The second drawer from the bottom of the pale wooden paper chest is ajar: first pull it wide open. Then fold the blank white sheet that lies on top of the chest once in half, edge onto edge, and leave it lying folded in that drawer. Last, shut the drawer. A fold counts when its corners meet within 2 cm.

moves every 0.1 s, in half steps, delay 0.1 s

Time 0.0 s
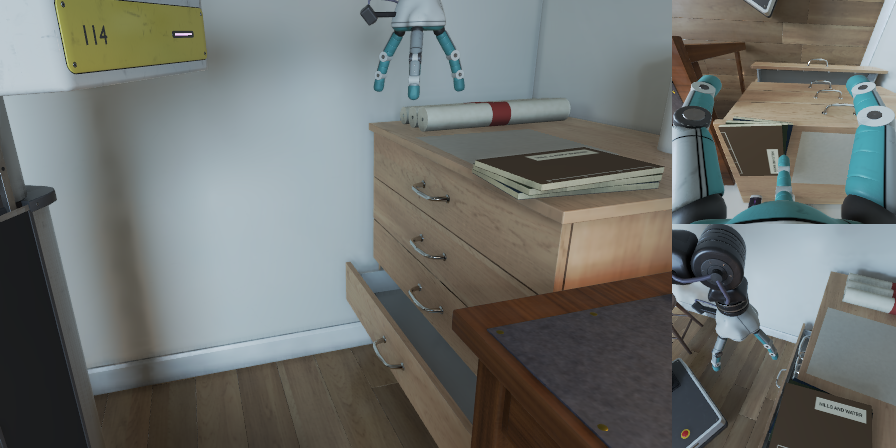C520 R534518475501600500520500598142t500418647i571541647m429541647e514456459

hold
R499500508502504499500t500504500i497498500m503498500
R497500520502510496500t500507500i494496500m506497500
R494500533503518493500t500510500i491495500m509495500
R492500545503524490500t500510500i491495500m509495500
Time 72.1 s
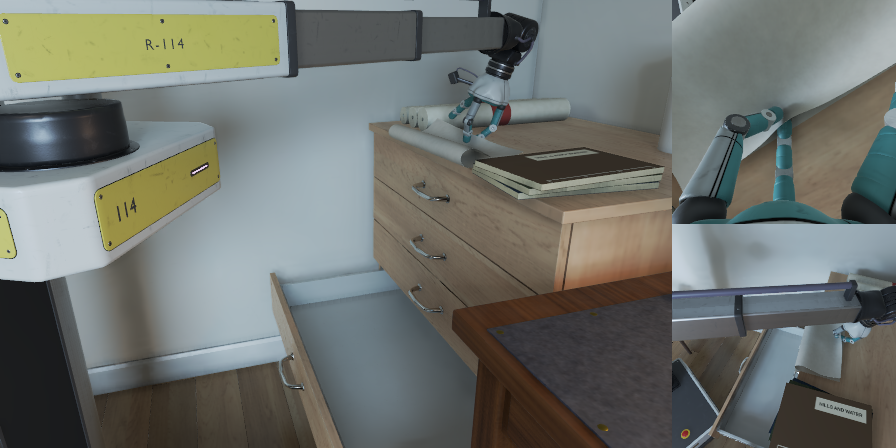C520 R579556552468594510567515573071t500490647i597556627m494504646e579498530

R500510500e501512502
R500514500e500514500
hold
hold
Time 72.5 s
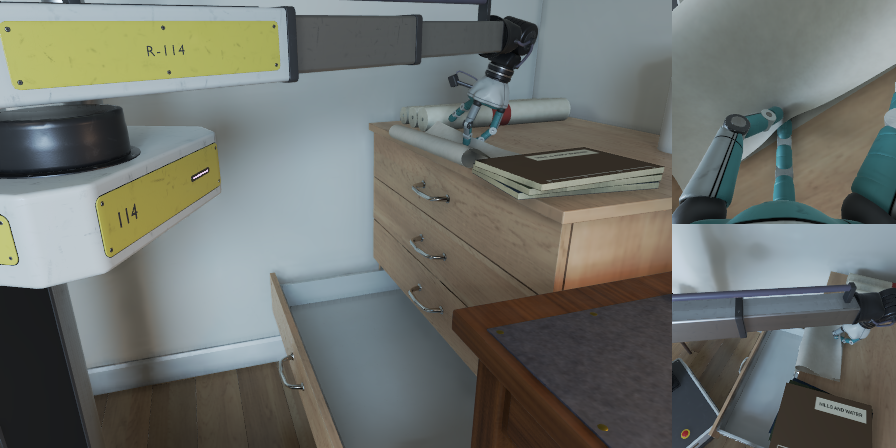C520 R579558552468594510567515573071t500490647i597556627m494504646e579499530

hold
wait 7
R500502500
hold
hold
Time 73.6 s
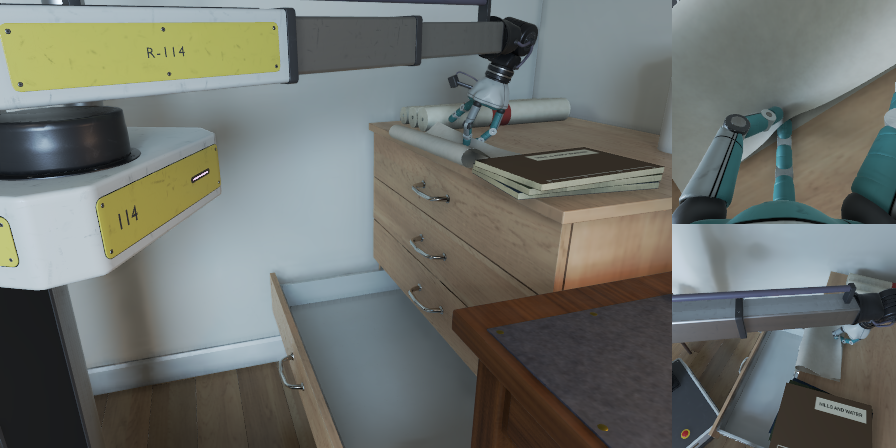C520 R579558552468594510567515573070t500490647i597556627m494504646e579500530

hold
hold
R500502500
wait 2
Rt500502499
Rt500504499
Rt500506498
hold
Rt500506498
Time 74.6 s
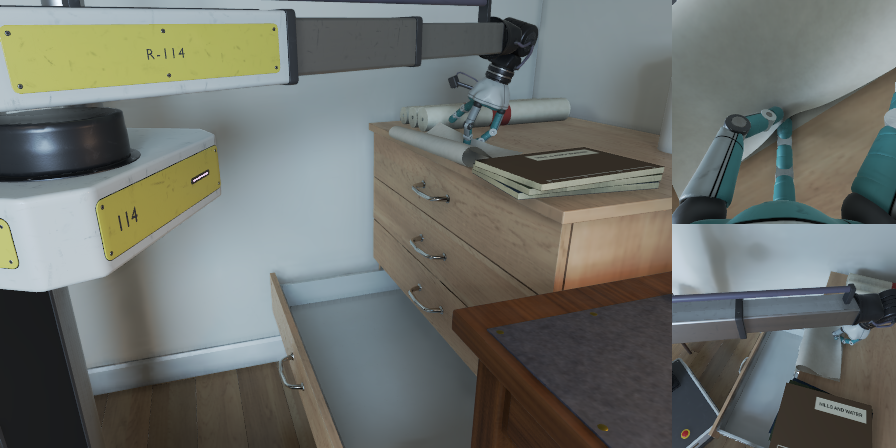C520 R579558552468594510567515573070t500491647i597556627m495504645e579500530

R504502502t500507497
R512502506t500507496
R520502508t500506497
R526502509t500505497
R526500509
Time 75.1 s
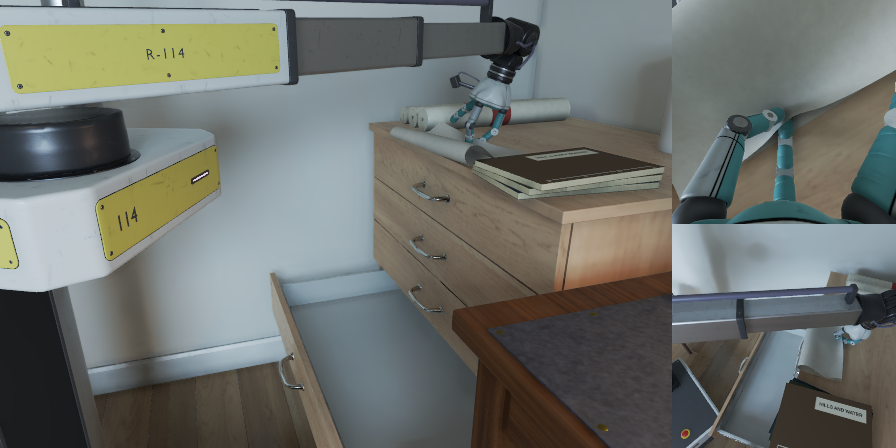C520 R580558553468594510567515573069t500492647i597556627m495505645e581500531

R520502508500498500500t500504497
R513502505t500503498
Rt500501499
hold
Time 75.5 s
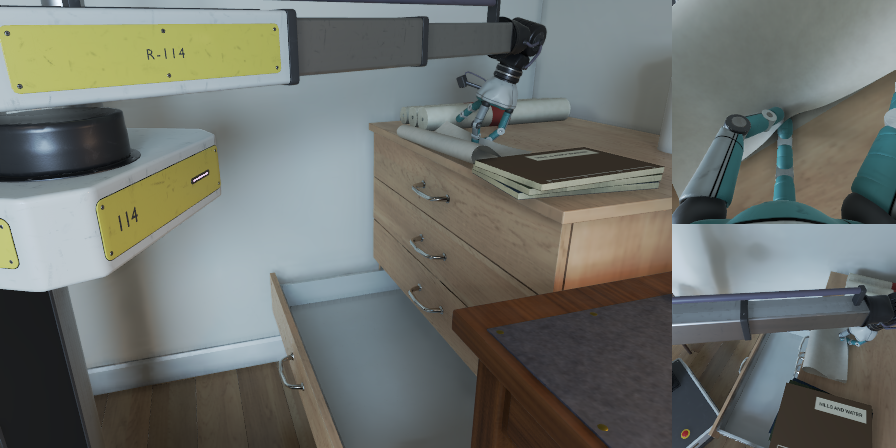C520 R584558554468594509566515573070t500491647i597556627m495504645e585500533

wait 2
Rt500504499
Rt500505499
hold
R500502500503502498500t500506498
R500502500508502497500t500506497
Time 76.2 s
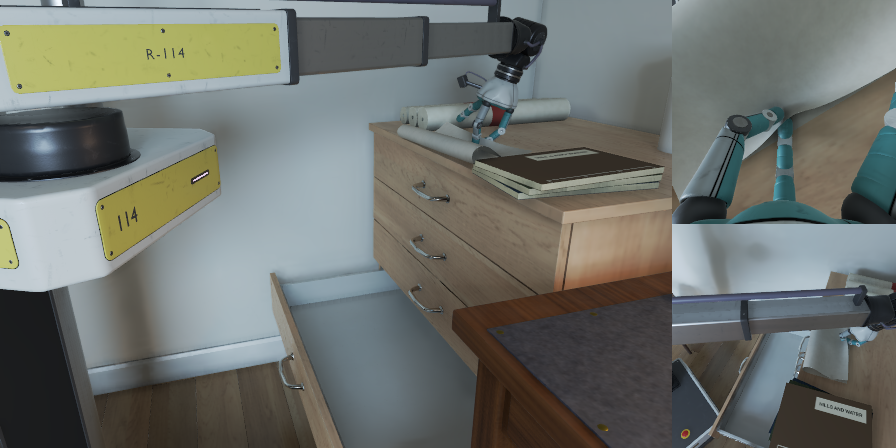C520 R584558554468594510566515573070t500491647i597556627m495505645e585500533

R502502499511504495500
R502502499514504492500t500505497
R502502499515504490500
R501504502515502487500
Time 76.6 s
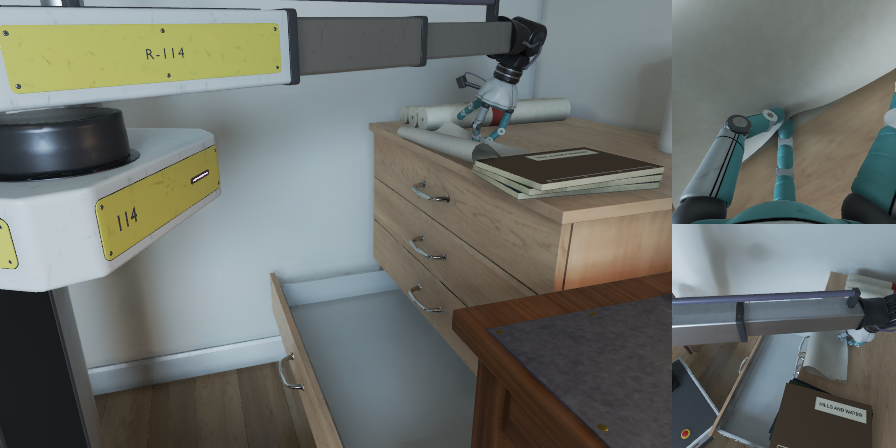C520 R584558554472594518569507572070t500492647i597556627m495505645e583500528

R501504502514502485500
R501504502513502484500
R502504503512502482500m500496500
R502506503511500480500t500504499m500495499
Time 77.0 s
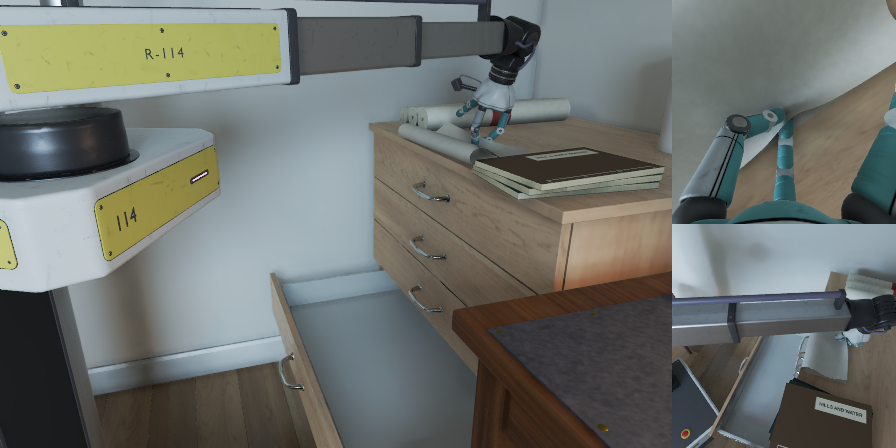C520 R584558553481595526570494572069t500493646i597556627m495506646e577500523

R503504505508500480500t500503500m501494499
R503504505508500480500t500502501m502493498
R505504507508500480500t500500502m502493498
R505504507505500479500t500499502m501495499
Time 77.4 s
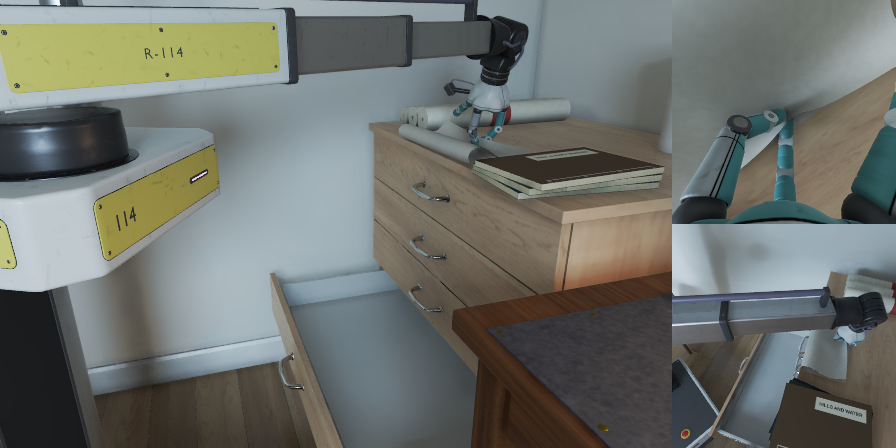C520 R583558553493595531568482571069t500494646i597556627m495506646e570500519

R506504508503500480500t500497502m500496499
R506504508502500482500t500496502
R507504507501502487500t500494502
R507504507500502490500t500494502
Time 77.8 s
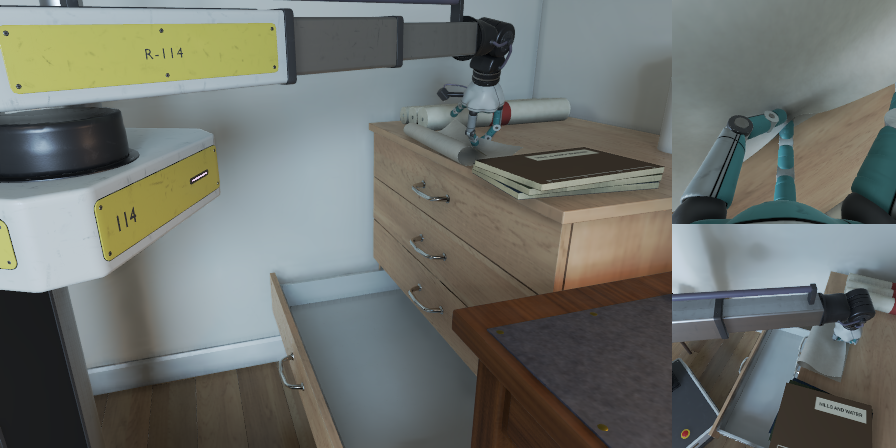C520 R583558553503594533565473571069t500495646i597556627m494507647e563500517

Rt500494502
R506502505t500494503
Rt500493504
Rt500495503m502495498
Rt500497503m501496499
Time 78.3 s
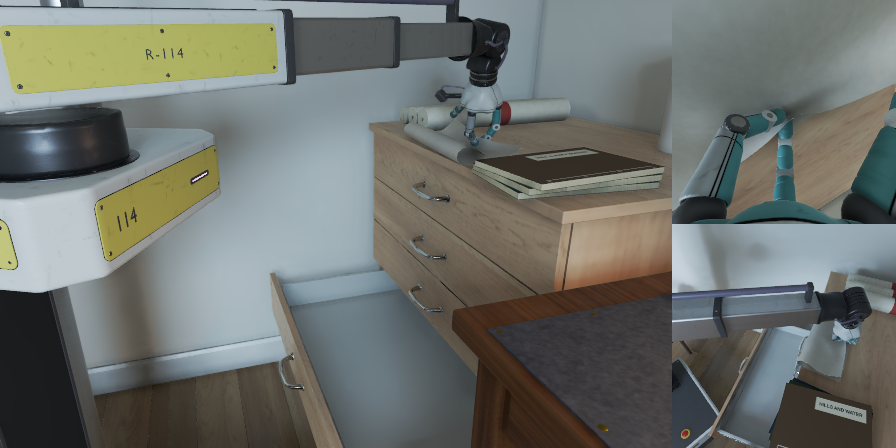C520 R583558553507594533565471570070t500493645i597556627m494506646e560500517

Rt500498502m496500500
Rt500500502
hold
Rm496499500
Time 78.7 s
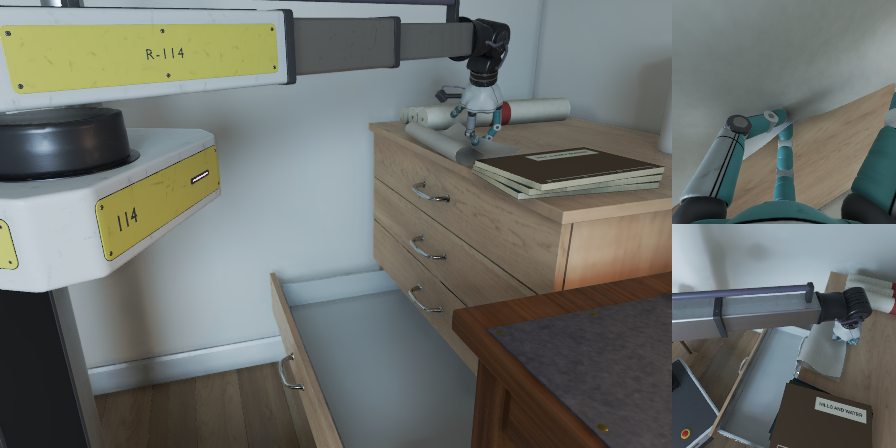C520 R583558553507594533565471570070t500495645i597556627m492507646e561500517

Rt500496503m495497500
R504502502t500493504
Rt500491504m495497500
R504502502t500492503m495498500
Rt500494502
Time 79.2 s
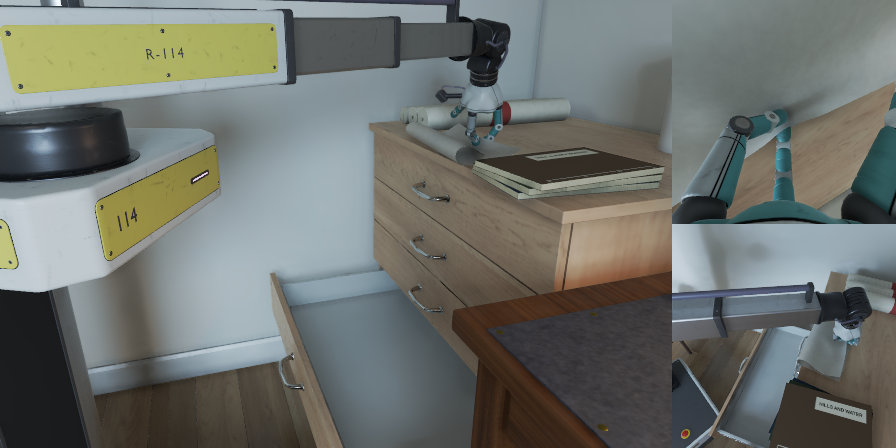C520 R584558554507594533565470570072t500495645i597556627m488506646e561500517

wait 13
R501502502500500497500
R501500502500500493500
R500500500498500490500
R498500501498500490500t500497502m499504500
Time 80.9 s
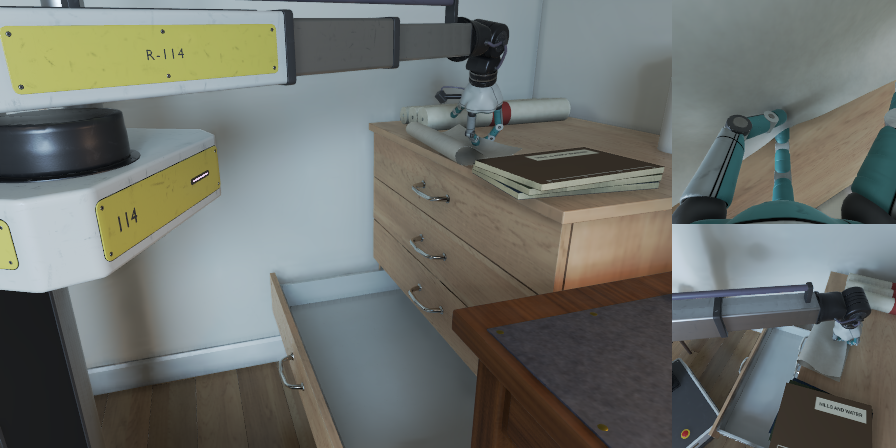C520 R584558554509594533564469570072t500495645i597556627m486505645e559500517

R498500501498500490500t500495503m500506500
R498500501498500490500m500506500
R500500500496502491500t500493504m498503500
R500500500t500492504m497501500
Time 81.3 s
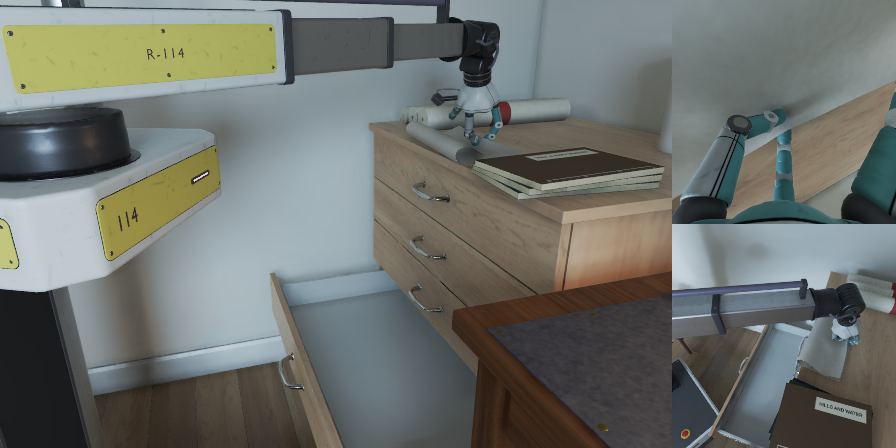C520 R583558554516594531562466571075t500494645i597556627m486510645e555500518

Rt500491504m496500500
R501502502499500498500t500490504m496501500
Rm496501500
Rm496502500
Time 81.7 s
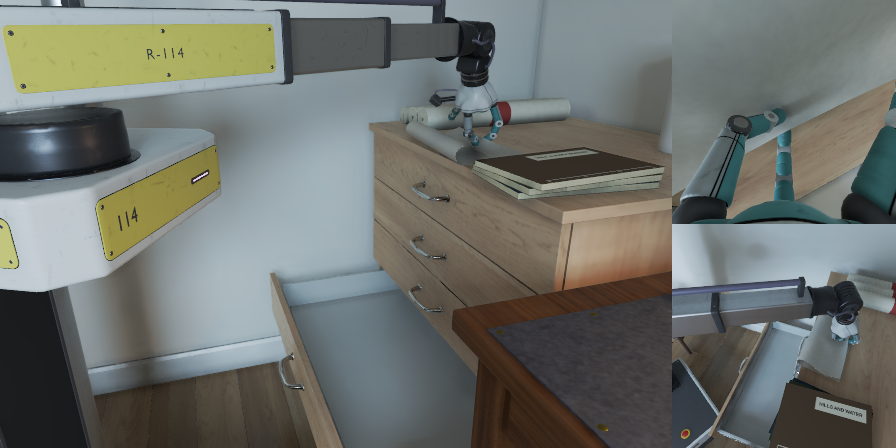C520 R583558554519594530562465571077t500494646i597556627m482511645e554500519

Rm496502501
Rt500490505m496503501
Rm496503501
Rm496502501
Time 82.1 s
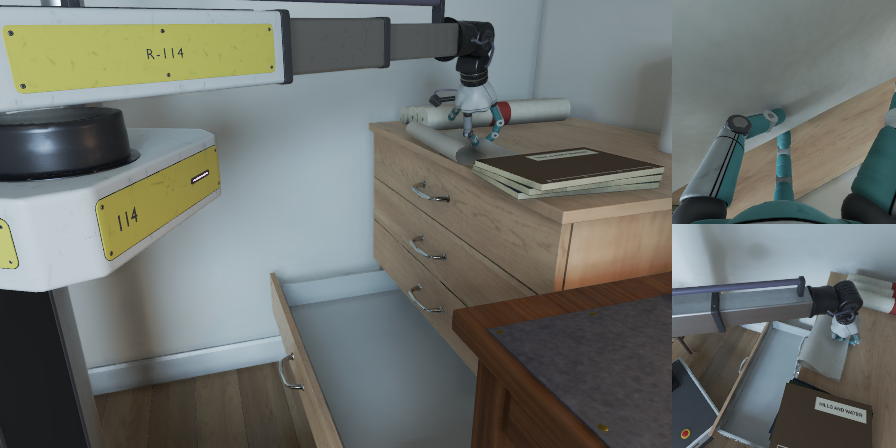C520 R583558554519594530561465571081t500494646i597556627m478513646e554500519

R502502499t500490504m496502500
Rm496502500
Rt500491504m496502500
Rt500490504m496502500
